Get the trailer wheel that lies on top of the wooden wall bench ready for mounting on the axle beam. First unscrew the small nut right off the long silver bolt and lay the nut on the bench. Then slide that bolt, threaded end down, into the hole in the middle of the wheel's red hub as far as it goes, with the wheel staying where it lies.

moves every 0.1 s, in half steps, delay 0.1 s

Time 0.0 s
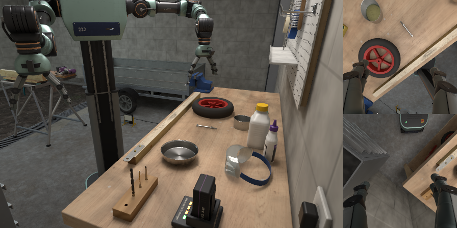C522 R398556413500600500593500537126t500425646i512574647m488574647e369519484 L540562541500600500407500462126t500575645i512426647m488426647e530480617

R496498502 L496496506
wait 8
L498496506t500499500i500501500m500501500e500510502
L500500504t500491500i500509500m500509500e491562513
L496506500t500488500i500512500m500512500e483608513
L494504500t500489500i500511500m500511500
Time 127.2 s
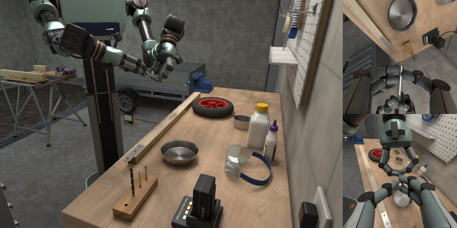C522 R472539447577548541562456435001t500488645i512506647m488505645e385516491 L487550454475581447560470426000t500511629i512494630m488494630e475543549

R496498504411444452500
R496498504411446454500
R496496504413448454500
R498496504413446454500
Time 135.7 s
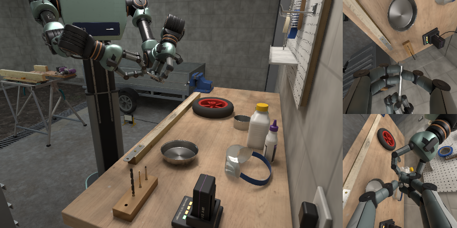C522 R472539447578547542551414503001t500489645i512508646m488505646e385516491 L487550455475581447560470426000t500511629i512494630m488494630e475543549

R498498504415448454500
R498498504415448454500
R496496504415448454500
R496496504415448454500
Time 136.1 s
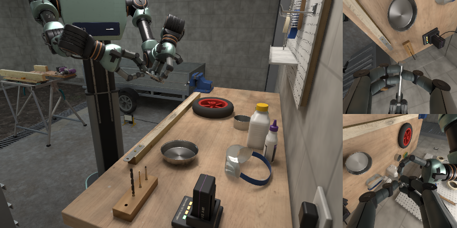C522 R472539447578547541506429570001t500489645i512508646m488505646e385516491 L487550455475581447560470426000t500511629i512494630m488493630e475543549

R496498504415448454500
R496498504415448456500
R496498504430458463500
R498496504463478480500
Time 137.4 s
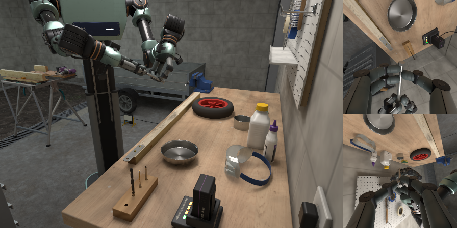C522 R472539447577548542454497589004t500487646i512509647m488506646e385516491 L487550455475581447560470426000t500511629i512494630m488493630e475543549

R496496504510506505500t500493500i500509500m500511500
R498498504527516514500t500493499m500511500
R498498504556534530500t500495500i500505500m500508501
R498496504580548541500t500501500
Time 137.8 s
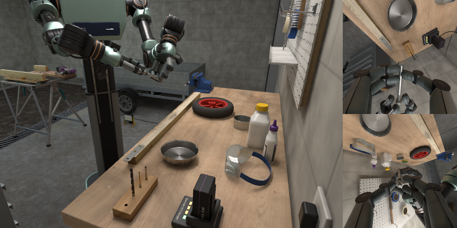C522 R472539447578548542464479591019t500480645i512517647m488516646e385516491 L487550454475581447560470426000t500511629i512494630m488493630e475543549

R496496504587554546500t500502500
R496498504587554546500
R496498504587554546500
R498498504589554548500 Li500512491m500512492
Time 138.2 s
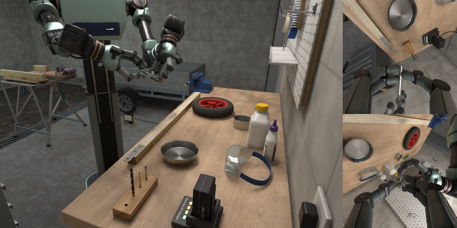C522 R472539447578547541515422561019t500481645i512518647m488518647e385517491 L487550454475581447560470426000t500511629i512494630m488493630e475543549

R498498504587552546500
R498496504587552546500
R496498502587554546500
R496496502589554548500
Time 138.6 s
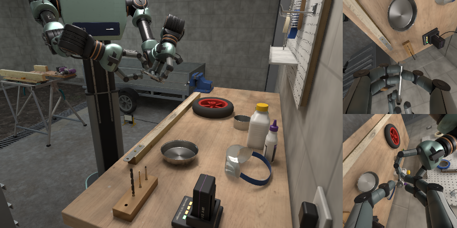C522 R472539447578547542556418490019t500481645i512518647m488518647e385516491 L487550454475581447560470426000t500511629i512494630m488493630e475543549

R498498504587554546500
R498496504589554546500
R498498506585552546500
R496498504585552546500
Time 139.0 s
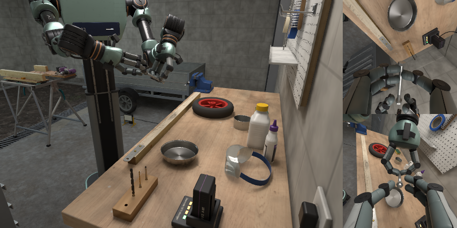C522 R472539447578547542559469425019t500481645i512518647m488518647e385516491 L487550454475581447560470426000t500511629i512494630m488493630e475543549

R498498504589554546500
R498498504589554546500
R496496504589554548500
R496496504587554548500
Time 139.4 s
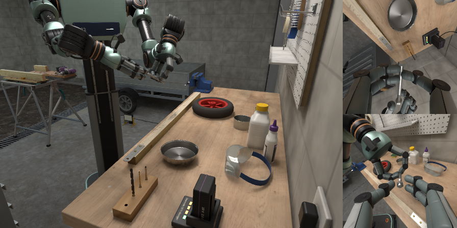C522 R472539447578547542522542412019t500481645i512518647m488518647e385516491 L487550454475581447560470426000t500511629i512494630m488493630e475543549

R498496502587554548500
R498498504587554546500
R498498504587554546500
R498498504585552546500
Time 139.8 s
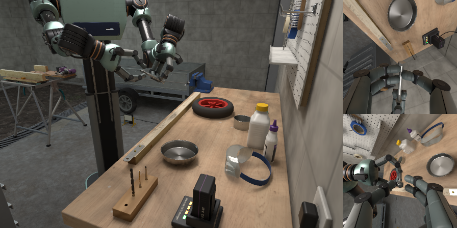C522 R472539447578548541469586459019t500481645i512518647m488518647e385516491 L487550454475581447560470426000t500511629i512494630m488493630e475543549

R498496504587554546500
R496496504587554546500
R496498504589554548500
R496498504585552546500
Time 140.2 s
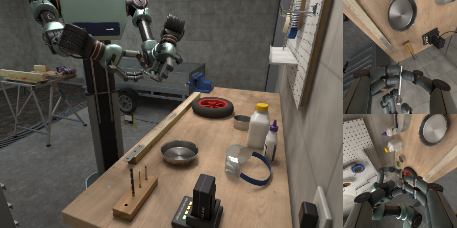C522 R472539447578548541438571534019t500481645i512518647m488518647e385516491 L487550454475581447560470426000t500511629i512494630m488493630e475543549

R498498504578548541500
R498498504549530525500
hold
hold
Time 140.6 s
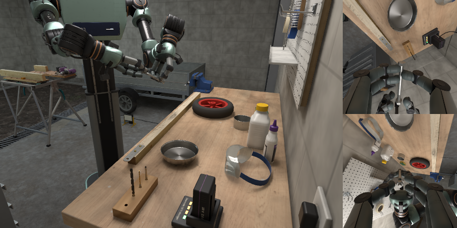C522 R472539447578548541441530575019t500481645i512518647m488518647e385516491 L487550454475581447560470426000t500511629i512494630m488493630e475543549

R496498504500500500500i500499500m500498500
Rt500504501i500495500m500494500
R498496502498498500500
R498496502496498498500t500505500i500495500m500494500
Rt500506500i500495500m500494500
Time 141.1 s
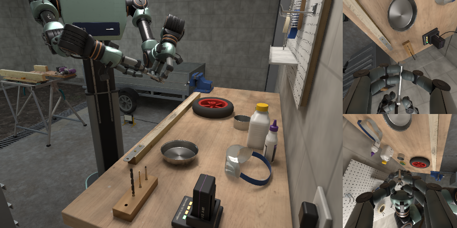C522 R472539447577548542441531574012t500484646i512514647m488513647e385516491 L487550454475581447560470426000t500511629i512494630m488493630e475543549

Rt500506500i500495500m500494500
R496498504498498500500t500500499i500495500m500494500
R496498504496498498500t500504498i500497499m500497499
R498498504496498498500t500508496i500495497m500496497
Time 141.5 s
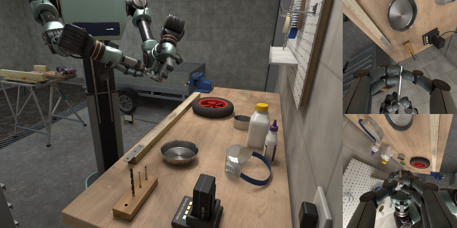C522 R472539447577548542440532573006t500486646i512510647m488508648e385516491 L487550455475581447560470426000t500511629i512494630m488493630e475543549

R498498504494496498500t500513494i500493496m500494496
R498496504486492493500i500492496
R496496504457474477500t500509496i500493497m500497499
R496498504428456461500t500507498i500495498m500499500
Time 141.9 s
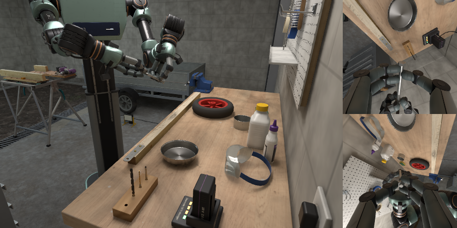C522 R472539447577548541438542567001t500489645i512509646m488506645e385516491 L487550454475581447560470426000t500511629i512494630m488493630e475543549

R496498504415448454500i500494498
R496498504411446452500t500509496i500493497m500496498
R496498504411446452500t500510496i500492497m500495498
R496496504411446452500
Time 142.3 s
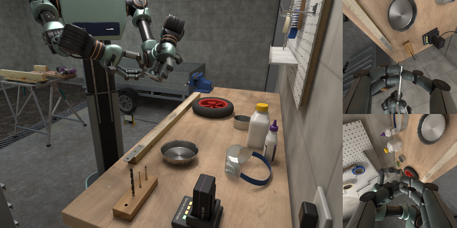C522 R472539447578548542448585500001t500490645i512510646m488506646e385516491 L487550454475581447560470426000t500511629i512494630m488493630e475543549

R496496502413446454500
R496498502413446454500
R496498502413448454500
R496498504413446452500
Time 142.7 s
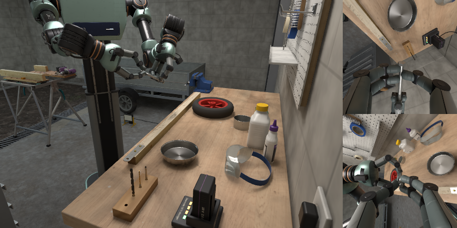C522 R472539447577548542492573432001t500490645i512510646m488506646e385516491 L487550454475581447560470426000t500511629i512494630m488494630e475543549

R498496504411446452500
R498496502411446452500
R498496504411446452500
R496496504415446454500
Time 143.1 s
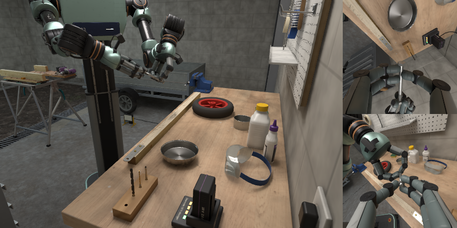C522 R472539447577548541542509410001t500490645i512509646m488506646e385516491 L487550454475581447560470426000t500511629i512493630m488494630e475543549

R496496504413446454500
R498496502413448452500i500491496
R498496504411446452500
R496496504413446454500
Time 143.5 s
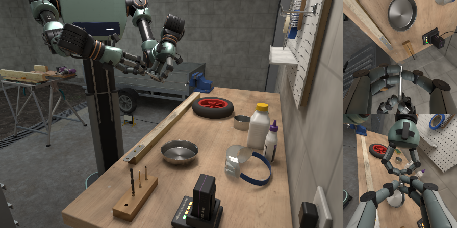C522 R472539446578548541563440450001t500490645i512509646m488506646e385516491 L487550454475581447560470426000t500511629i512493630m488494630e475543549

R498496504413446452500
R498496504413446452500
R496496504413446454500
R496496504413446454500
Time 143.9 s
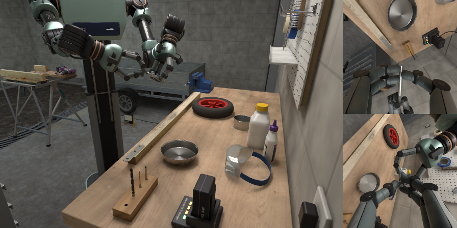C522 R472539447578548542541412524001t500490645i512509646m488506646e385516491 L487550455475581447560470426000t500511629i512493630m488494630e475543549

R496496504411446452500
R496496504411446452500
R496498504411446452500
R496498504411446452500
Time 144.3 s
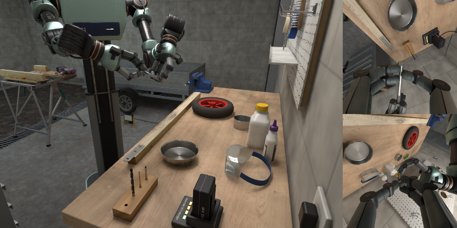C522 R472539446578548541490444582001t500490645i512509646m488506646e385516491 L487550455475581447560470426000t500511629i512494630m488493630e475543549

R496498504415448454500
R496498504440464470500
R496498504473484486500
hold
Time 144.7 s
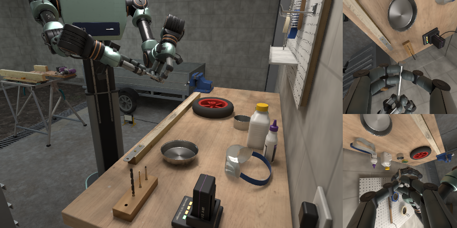C522 R472539446578548541454498589001t500490645i512509646m488506646e385516491 L487550455475581447560470426000t500511629i512494630m488493630e475543549

hold
Rt500509496m500496499
R496496504502502502500t500504498i500496498m500498499
R496496504504502502500t500499500i500501500m500501500
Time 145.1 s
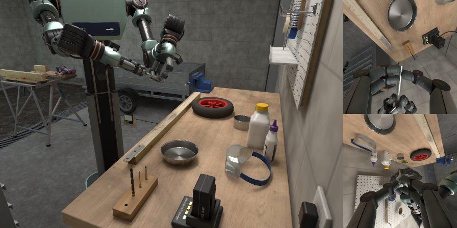C522 R472539446578548541454498589001t500490645i512509646m488506646e384516491 L487550455475581447560470426000t500511629i512494630m488493630e475543549

R498498504504502502500t500498500i500502500m500502500
R498498504508504505500t500498500i500503500m500503500
R498498504517510509500t500497500i500504500m500505500
R496496504545528523500t500494500i500507500m500510500
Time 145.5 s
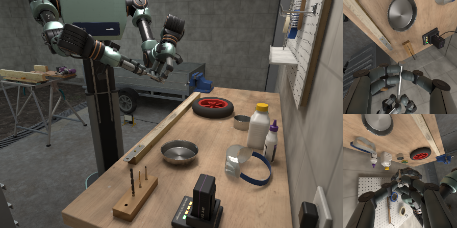C522 R472539447577548542458489590007t500486646i512512646m488509646e385516490 L487550455475581447560470426000t500511629i512494630m488493630e475543549

R496496504572544539500t500493499
R496498504585552544500t500496500
R498498504587552546500t500499500
R498498504589554548500
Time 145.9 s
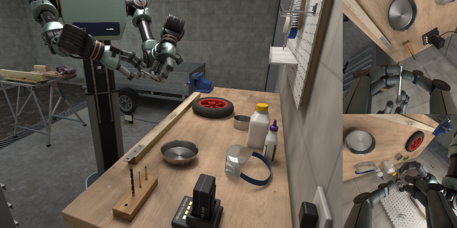C522 R472539447577547542502432573020t500480645i512518646m488517646e384516491 L487550454475581447560470426000t500511629i512493630m488493630e475543549

R498496504587554546500
R498498504585552546500
R496496504587552546500
R496496504587554546500
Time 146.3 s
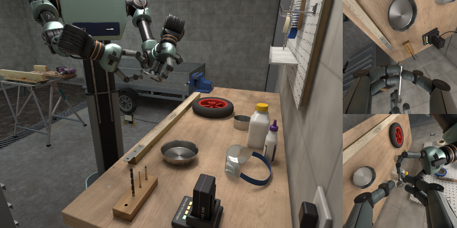C522 R472539447578547542549413507020t500481645i512518646m488518646e385516491 L487550454475581447560470426000t500511629i512493630m488493630e475543549

R496498504587554546500
R498498504587554546500
R498498504587552546500
R498498504589554548500
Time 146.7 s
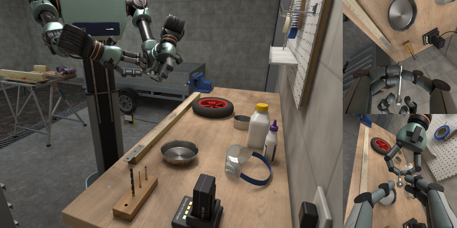C522 R472539447578547542562454436020t500481645i512518646m488518646e384516491 L487550454475581447560470426000t500511629i512493630m488493630e475543549

R498498502587552546500
R498498504587554546500
R496496504589554548500
R496496504589554546500
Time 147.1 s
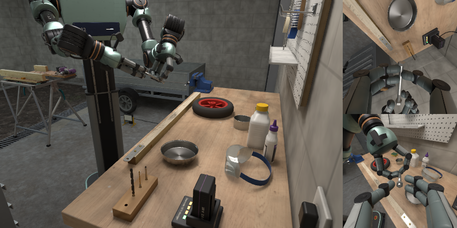C522 R472539447578547542532527409020t500481645i512518646m488518646e385516491 L487550454475581447560470426000t500511629i512493630m488493630e475543549

R496496504585554546500
R498498504587554548500
R498498504587552546500
R498498504587554546500
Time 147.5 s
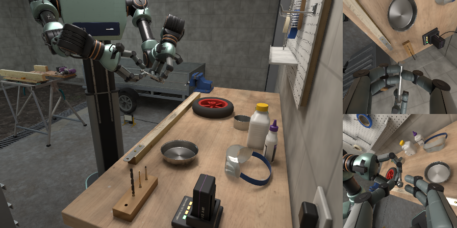C522 R472539447578547541481580444020t500481645i512518646m488518646e385516491 L487550455475581447560470426000t500511629i512493630m488493630e475543549

R496498504589554548500
R498498504589554548500
R498496502587554546500
R498496504585554546500
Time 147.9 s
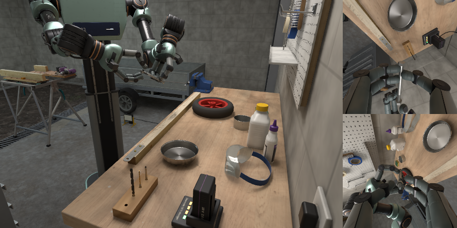C522 R472539446578548541442580517020t500481645i512518646m488518646e385516491 L487550454475581447560470426000t500511629i512493630m488493630e475543549

R496498504589554548500
R496498504587552546500
R496496504562538532500
R498496504525516514500
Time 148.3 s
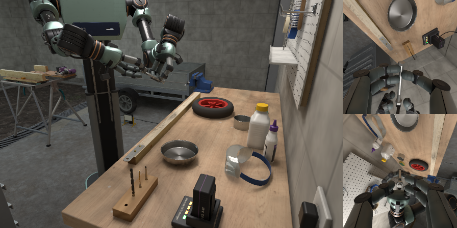C522 R472539447578548542441532574020t500481645i512518646m488518646e384516491 L487550454475581447560470426000t500511629i512493630m488493630e475543549

R498498504
hold
Rt500501500i500499500
Rt500505500i500496500m500496500
R498498504498500498500
R498498504498498498500t500505500i500496500
